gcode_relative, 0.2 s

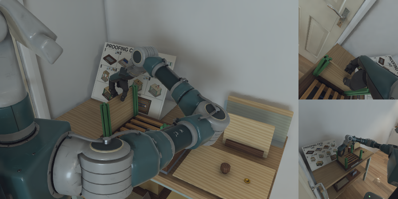R 579 -30 172, 4 6 -100, 37 93 7, 13, tips 15 33 124, 24 61 125, 6 61 126, -10 41 64, -22 40 57. Base. Camera -279 -318 662, 86 17 -49, 19 -98 -1

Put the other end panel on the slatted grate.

G91 G1 X0.0 Y0.0 Z0.0 A0.0 B0.0 C0.0 S12.4
M100 (little) -0.3 0.0 1.7
